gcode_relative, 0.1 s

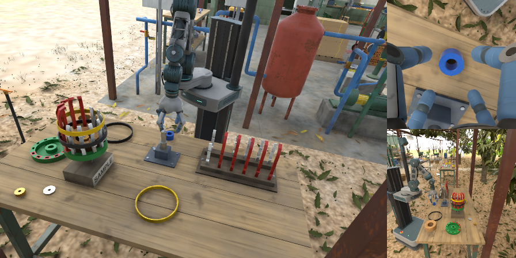R 424 108 76, 0 0 -100, -3 100 0, 80, tips 0 -49 157, 50 0 157, 0 50 157, -50 0 157. Base. Camera 1146 741 714, -68 -47 -56, -62 78 10

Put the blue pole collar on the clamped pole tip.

G91 G1 X0.1 Y-0.1 Z-7.6 A0.0 B0.0 C0.0 S56.4
